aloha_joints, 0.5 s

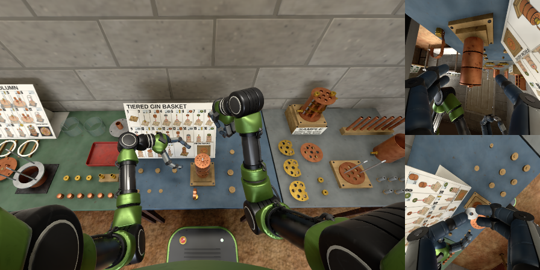R joints -16 12 125 16 -99 162, 502 -73 282, 1 0 -100, -75 -66 -1, 12, tips 0 -16 129, 12 13 131, -12 13 131. L joints 11 -1 98 65 -80 171, 450 85 150, -29 -81 -51, 94 -33 -1, 85, tips 0 52 146, 12 -50 147, -12 -50 147. Torso joints 716. Base. Head 0 58. Camera 102 0 887, 53 0 -85, 0 -100 0
[0.187, -0.024, 1.713, 1.137, -1.395, 2.991, 0.67, 0.000, 0.052, 0.146, 0.012, -0.050, 0.147, -0.012, -0.050, 0.147, -0.273, 0.215, 2.181, 0.278, -1.727, 2.834, 0.10, 0.000, -0.016, 0.129, 0.012, 0.013, 0.131, -0.012, 0.013, 0.131, 0.716, 0.000, 0.000, 0.000, -0.001, 1.013]

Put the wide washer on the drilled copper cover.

[0.186, -0.024, 1.712, 1.137, -1.394, 2.991, 0.67, 0.000, 0.052, 0.146, 0.012, -0.050, 0.147, -0.012, -0.051, 0.147, -0.528, 0.129, 2.501, 0.223, -1.946, 2.961, 0.00, 0.000, -0.013, 0.127, 0.012, 0.011, 0.130, -0.012, 0.010, 0.130, 0.716, 0.000, 0.000, 0.000, -0.001, 1.013]
